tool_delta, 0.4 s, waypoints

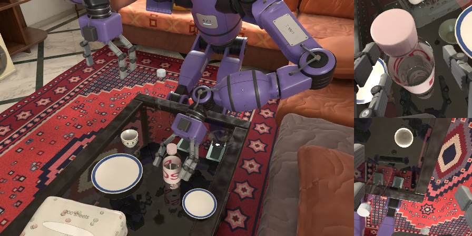R -210 406 744, 0 100 0, -92 0 40, 128. L -20 641 550, -43 57 -69, -85 0 53, 88. Camera 723, 0 63 78, 100 0 0

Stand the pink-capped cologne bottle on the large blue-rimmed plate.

R500500500 L500500500500500500461
